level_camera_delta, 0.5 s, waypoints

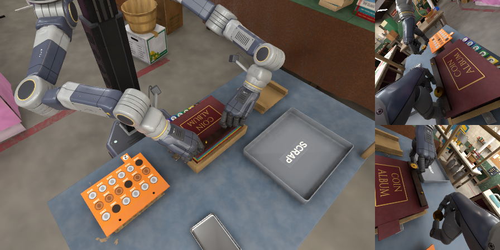R -19 600 363, 1 100 0, 99 -1 -13, 12, tips 17 28 106, 18 65 108, 7 44 65, -10 42 58, -21 41 52. L 139 622 501, 1 100 0, 70 0 71, 24, tips 16 -20 106, 16 -74 108, 6 -44 74, -10 -40 66, -22 -40 59. Base. Camera 727, -2 79 62, 100 2 0

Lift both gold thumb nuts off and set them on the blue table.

R500501500500500500488t500502499i501494498m500500500r500500500l500500500 L502512500500500500501t500500500i500499500m500500500r500500500l500500500 B500500500
